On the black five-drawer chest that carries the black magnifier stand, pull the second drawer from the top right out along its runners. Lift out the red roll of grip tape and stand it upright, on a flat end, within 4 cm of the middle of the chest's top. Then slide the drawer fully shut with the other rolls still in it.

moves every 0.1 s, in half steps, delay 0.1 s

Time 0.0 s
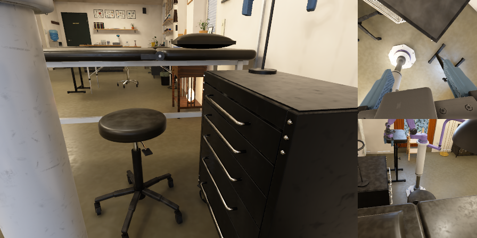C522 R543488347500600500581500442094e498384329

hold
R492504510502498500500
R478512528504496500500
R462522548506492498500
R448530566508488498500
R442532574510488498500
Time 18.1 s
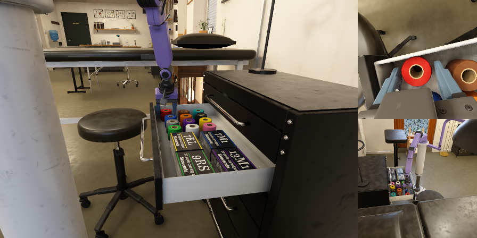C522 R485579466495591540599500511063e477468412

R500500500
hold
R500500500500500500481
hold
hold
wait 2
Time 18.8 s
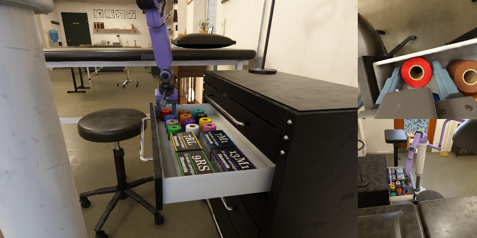C522 R485580466495591540599500511051e477469412

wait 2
R502500500500500500490
hold
R500500500
hold
R500496500
R500476498500502500500
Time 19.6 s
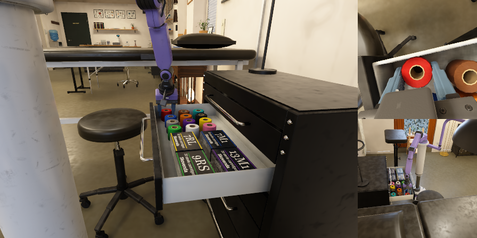C522 R485580466495591540599500511051e477469412

R500452498
R502428496500504500500e504420508
R506408494500504500500
R516402488500506500500
R532406482500508500500
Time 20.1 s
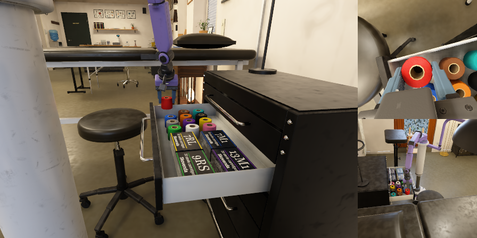C522 R486561465497591541600500507051e479452413

R548412476498510500500
R558418472498512500500
R562424470500512500500
R566424468500510500500
R566424468500510500500
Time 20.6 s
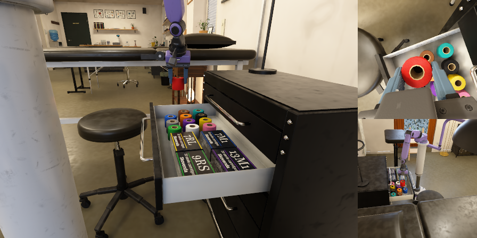C522 R501538458501591541600500497051e485428406

R564426468500512500500
R568430468500512500500
R574436466500512500500
R582448464500512500500
R590462462500512500500
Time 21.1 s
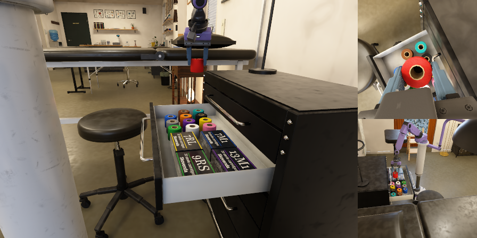C522 R520518449506591541599500486051e492413394

R596478460500514500500
R598490460500514500500
R598498460500512500500
R598500460500512500500
R598502458500512500500
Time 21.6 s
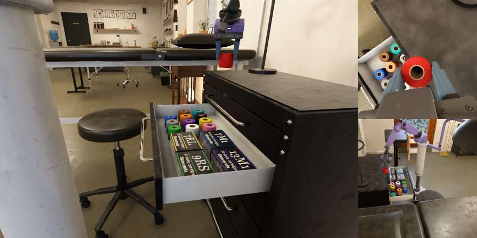C522 R547514437510591539597500474051e504413384

R598502460500512498500
R598502460500512498500
R596502460500512500500
R598502458500512500500
R592506462500512500500
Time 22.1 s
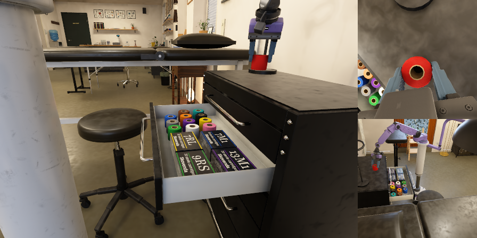C522 R574514426515591538593500463051e518422376

R570526472500510498500
R542544484500506498500
R520542494
R506528498
R500514500
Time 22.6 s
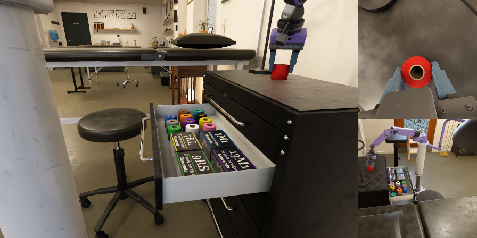C522 R588523420517591537590500457051e526437371

hold
hold
R500502500500500500515
hold
hold
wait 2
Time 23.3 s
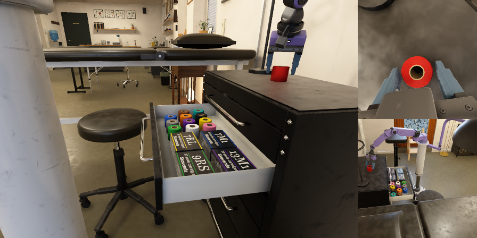C522 R588524420517591537590500457066e527438371

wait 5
Re506496492
hold
R500500500e508498490
Re506500490
hold
